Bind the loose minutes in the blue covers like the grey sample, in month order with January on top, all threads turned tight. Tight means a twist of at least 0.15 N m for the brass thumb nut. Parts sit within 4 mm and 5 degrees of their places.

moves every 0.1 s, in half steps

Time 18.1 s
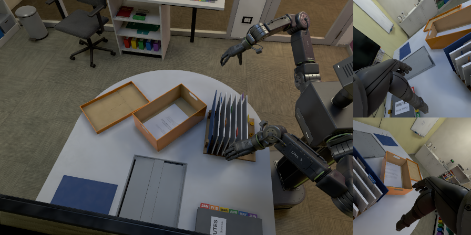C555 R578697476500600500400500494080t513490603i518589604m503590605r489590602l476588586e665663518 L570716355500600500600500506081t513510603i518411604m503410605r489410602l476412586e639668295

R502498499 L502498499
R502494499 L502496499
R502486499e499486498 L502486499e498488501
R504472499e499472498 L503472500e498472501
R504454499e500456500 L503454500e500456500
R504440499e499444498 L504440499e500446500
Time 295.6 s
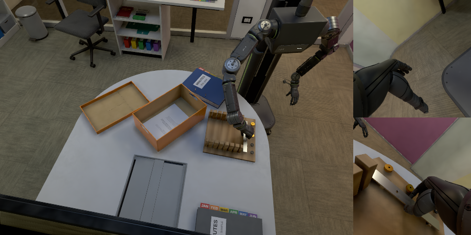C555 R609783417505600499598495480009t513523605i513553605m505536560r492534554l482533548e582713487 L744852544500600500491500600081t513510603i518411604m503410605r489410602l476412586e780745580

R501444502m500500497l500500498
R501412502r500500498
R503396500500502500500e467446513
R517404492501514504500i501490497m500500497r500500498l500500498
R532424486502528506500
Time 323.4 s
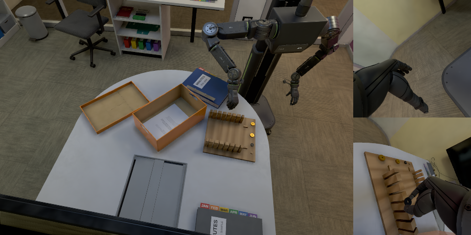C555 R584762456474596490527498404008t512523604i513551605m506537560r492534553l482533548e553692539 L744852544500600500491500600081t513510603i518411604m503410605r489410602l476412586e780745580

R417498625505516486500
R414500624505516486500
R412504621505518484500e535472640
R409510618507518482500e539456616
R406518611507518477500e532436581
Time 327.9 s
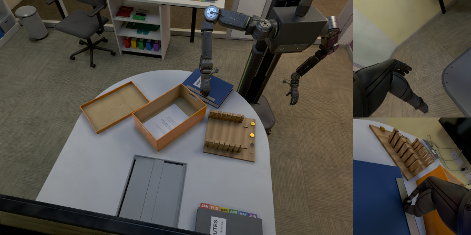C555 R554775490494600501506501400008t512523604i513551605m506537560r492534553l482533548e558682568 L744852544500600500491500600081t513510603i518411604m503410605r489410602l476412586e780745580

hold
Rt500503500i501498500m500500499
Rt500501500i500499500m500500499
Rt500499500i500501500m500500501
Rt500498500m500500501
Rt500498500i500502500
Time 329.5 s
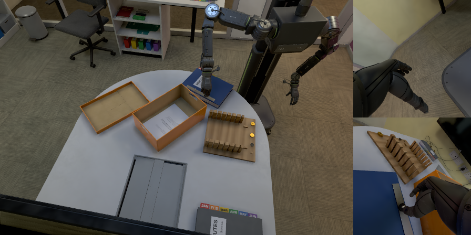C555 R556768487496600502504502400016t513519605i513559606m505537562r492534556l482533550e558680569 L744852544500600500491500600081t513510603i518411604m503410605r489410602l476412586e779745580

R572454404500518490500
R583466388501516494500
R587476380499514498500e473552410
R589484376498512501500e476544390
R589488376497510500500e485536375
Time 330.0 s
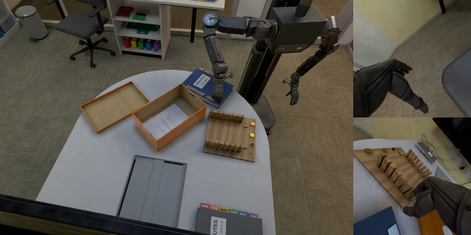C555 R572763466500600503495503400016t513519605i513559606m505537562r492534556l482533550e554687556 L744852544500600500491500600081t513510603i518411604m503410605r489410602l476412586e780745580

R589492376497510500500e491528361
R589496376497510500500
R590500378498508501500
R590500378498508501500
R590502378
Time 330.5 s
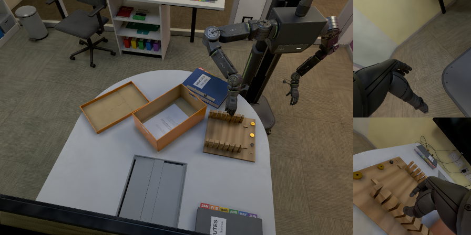C555 R589763442500600502489502401016t513519605i513559606m505537562r492534556l482533550e554692528 L744852544500600500491500600081t513510603i518411604m503410605r489410602l476412586e780745580

R590506378497506500500e548510352
R590510378497506500500e560510355
R588512379497506500500e571506359
R588516379498506501500e581510366
R584522380498506501500
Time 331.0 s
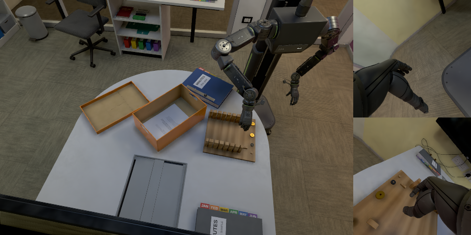C555 R606765418500600502485502401016t513519605i513559606m505537562r492534556l482533550e566693500 L744852544500600500491500600081t513510603i518411604m503410605r489410602l476412586e780745580

R579528386497508500500
R562536407
R546538432496506501500
R525530460
hold
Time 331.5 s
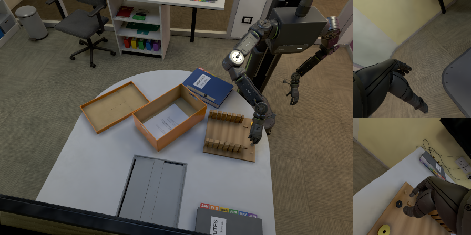C555 R616771402500600501481501402016t513519605i513559606m505537562r492534556l482533550e581698484 L744852544500600500491500600081t513510603i518411604m503410605r489410602l476412586e780745580

hold
hold
hold
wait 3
R497498502
hold
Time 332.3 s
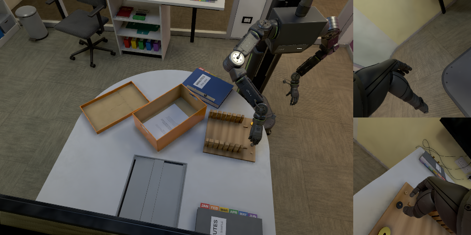C555 R616772402500600500481500402016t513519605i513559606m505537562r492534556l482533550e582699483 L744852544500600500491500600081t513510603i518411604m503410605r489410602l476412586e780745580

hold
R500498503
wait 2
R502524503496500501500
R505548504491500502500
R505564504
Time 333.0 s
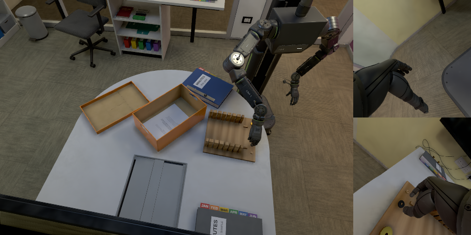C555 R616776402499600498481498402016t513519605i513559606m505537562r492534556l482533550e582700483 L744852544500600500491500600081t513510603i518411604m503410605r489410602l476412586e780745580

R504562502493500501500
R501544502
hold
R500510503
hold
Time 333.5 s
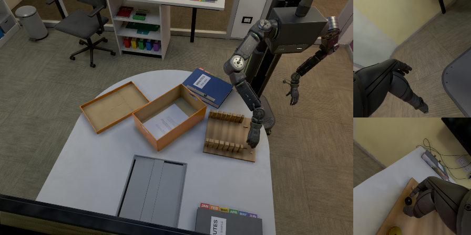C555 R616783402499600496481496402016t513519605i513559606m505537562r492534556l482533550e584705483 L744852544500600500491500600081t513510603i518411604m503410605r489410602l476412586e780745580

hold
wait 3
Rt500506500i500494500
hold
Rt500506500i500494500
Rt500505500
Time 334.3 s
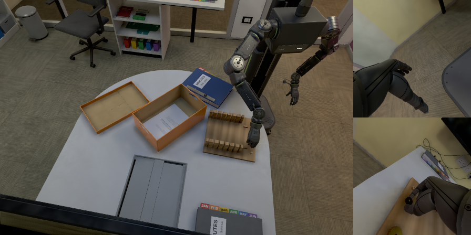C555 R617783402499600496481496402009t513524605i513555606m505537562r492534556l482533550e584706483 L744852544500600500491500600081t513510603i518411604m503410605r489410602l476412586e780745580

Rt500501499i500497499
Rt500502499i500495499m500500499r500500499l500500499
Rm500500498r500500498l500500498
hold
R501494502m500500498r500500498
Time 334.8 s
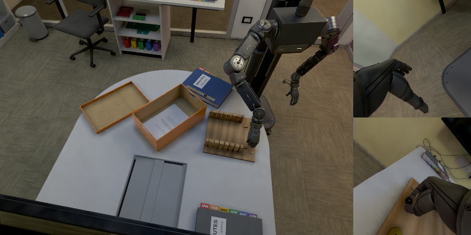C555 R616783402499600496481496402008t513525604i513554606m505537561r492534554l482533549e584706483 L744852544500600500491500600081t513510603i518411604m503410605r489410602l476412586e780745580

R501490502
R501474504
R497452510502502499500e485470504
R486436528504506499500
R468428557509512498500
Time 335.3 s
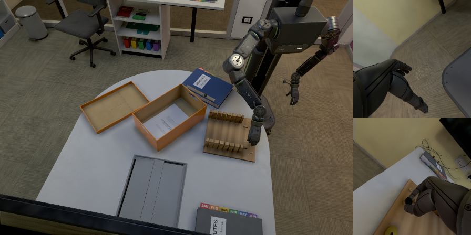C555 R616778403499600496480496402008t512524604i513553606m505537560r492534553l482533548e582702484 L744852544500600500491500600081t513510603i518411604m503410605r489410602l476412586e780745580

R450434586509514498500
R433444607506514498500
R424456617502512499500
R418466619500510500500
R416472620500508500500
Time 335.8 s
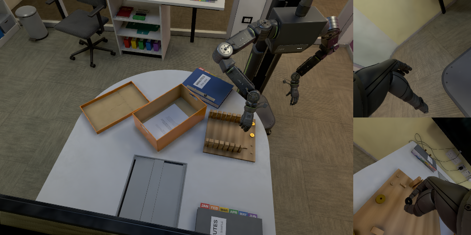C555 R604767421500600499472499404008t512524604i513553606m505537560r492534553l482533548e566696500 L744852544500600500491500600081t513510603i518411604m503410605r489410602l476412586e780745580

R413478620503508500500
R412482621503506500500
R412484621503506500500
R410486622500506500500
R409486621500506500500
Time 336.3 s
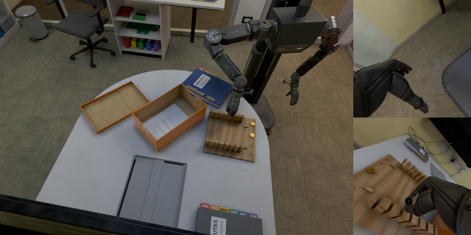C555 R587764444500600499468499405008t512524604i513553606m505537560r492534553l482533548e555692525 L744852544500600500491500600081t513510603i518411604m503410605r489410602l476412586e780745580

R409488621500506500500e485480651 Le498500501
R410490620501506502500e496482649
R412494618503506500500
R411496617502506499500
R410498615502506499500
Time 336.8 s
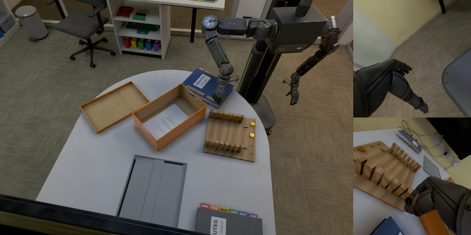C555 R569762467500600499464499407008t512524604i513553606m505537560r492534553l482533548e554688554 L744852544500600500491500600081t513510603i518411604m503410605r489410602l476412586e780745580

R408500616
R407502615501506502500
R407504615e539454593
R406510611501506502500
R408520606500506500500
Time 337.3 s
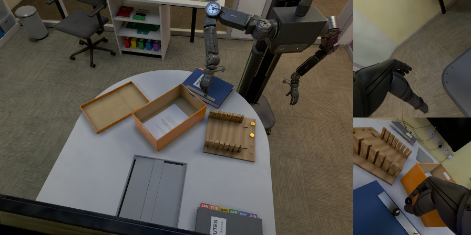C555 R551763489500600499461500408008t512524604i513553606m505537560r492534553l482533548e561680574 L744852544500600500491500600081t513510603i518411604m503410605r489410602l476412586e779745580

R415528593500506500500
R429532572500506500500
R451528548
R471518525
hold
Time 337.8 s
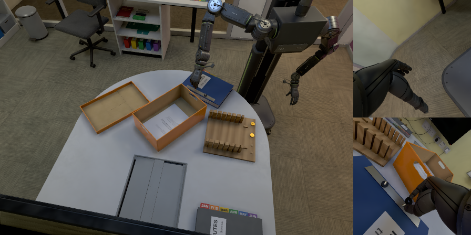C555 R538768502501600499458499409008t512524604i513553606m505537560r492534553l482533548e563675577 L744852544500600500491500600081t513510603i518411604m503410605r489410602l476412586e779745580

hold
hold
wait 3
R505500496
hold
hold
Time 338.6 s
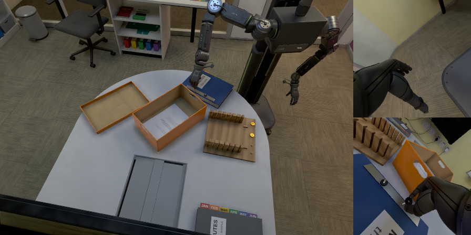C555 R538769502500600499458500409008t512524604i513553606m505537560r492534553l482533548e563675577 L744852544500600500491500600081t513510603i518411604m503410605r489410602l476412586e779745580

hold
hold
R503504500498502501500
R503508500497502502500
R503512500495500504500
R502512499495500504500
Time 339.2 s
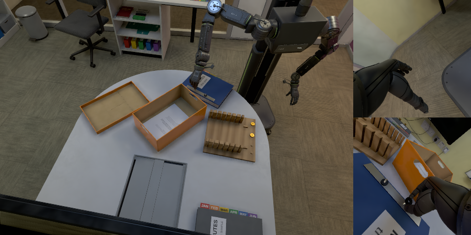C555 R538770502499600498458498410008t512524604i513553606m505537560r492534553l482533548e563678579 L744852544500600500491500600081t513510603i518411604m503410605r489410602l476412586e779745580

R502510499
R500506497
R500504497498500501500
R499504498
hold
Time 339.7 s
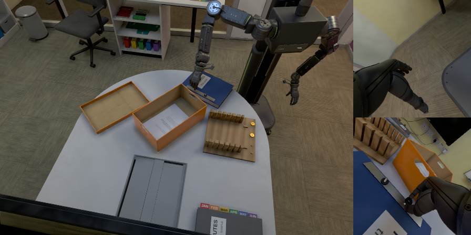C555 R538771502498600496458496410008t512524604i513553606m505537560r492534553l482533548e563681580 L744852544500600500491500600081t513510603i518411604m503410605r489410602l476412586e779745580

R500504500
hold
R502502499
hold
hold
